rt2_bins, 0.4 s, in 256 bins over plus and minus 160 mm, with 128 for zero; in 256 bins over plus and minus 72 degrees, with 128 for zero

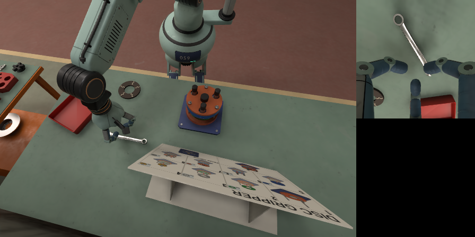R 551 -268 72, -1 1 -100, 31 -95 -1, 29, tips 0 -23 132, 19 11 132, -19 11 133. Base. Camera 806 -47 614, -48 -2 -88, 1 100 -2

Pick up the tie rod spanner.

0 128 128 106 128 128 128 203 128 128 128 128 128 128 128 128 128 128 128 128
